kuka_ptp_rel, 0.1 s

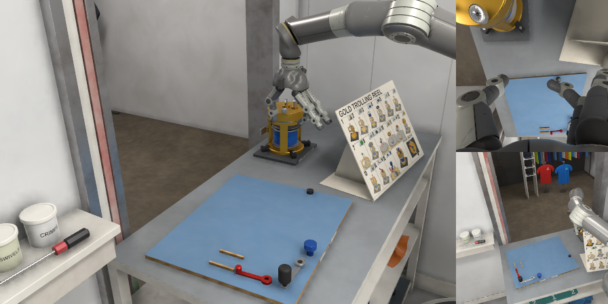R joints -42 64 -66 77 32 90 132, 710 78 1007, 0 0 -100, -100 6 0, 76, tips 0 -59 176, 30 122 160, 0 40 170, -30 124 157. Torso joints 819. Base. Camera 98 1320 1522, 52 -75 -41, -83 -56 -4

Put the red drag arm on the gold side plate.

PTP_REL {A1 -2.33, A2 -0.15, A3 0.74, A4 0.82, A5 0.13, A6 -1.08, A7 -2.22}
GRIP(56.9)
SET_thumb({thumb_x 0.0, thumb_y 2.5, thumb_z -0.5})
SET_middle({middle_x 0.0, middle_y -3.6, middle_z -0.4})
